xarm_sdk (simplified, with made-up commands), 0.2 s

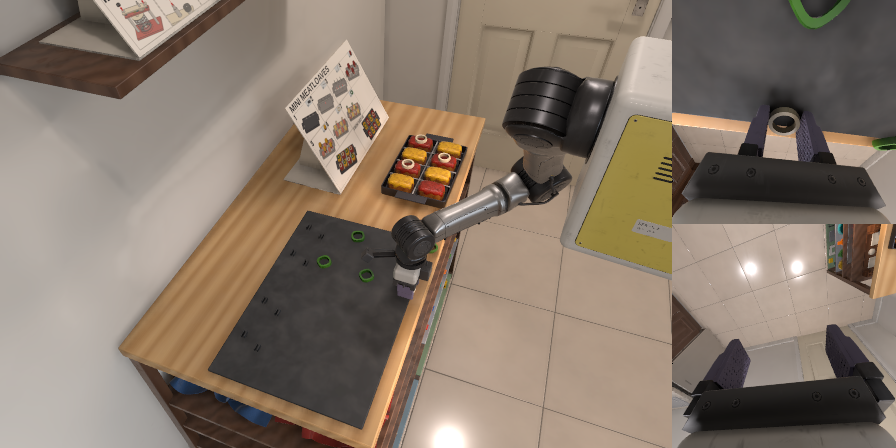R 598 5 520, 0 0 -100, 0 100 0, 94. L 13 418 22, 0 0 -100, 100 9 0, 36. Base. Camera -692 188 992, 60 36 -72, 47 -88 -5
right.set_servo_cartesian([597.7, 4.7, 519.8, 180.0, 0.0, 180.0])
right.set_gripper_position(850)
left.set_servo_cartesian([13.1, 417.7, 21.8, -180.0, -0.1, 95.0])
left.set_gripper_position(322)
base.move(0.0, 0.0, 0.0)

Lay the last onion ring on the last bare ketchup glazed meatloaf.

left.set_servo_cartesian([13.9, 418.3, 29.8, -179.9, -0.2, 94.9])
left.set_gripper_position(280)
base.move(0.1, 0.0, 0.0)
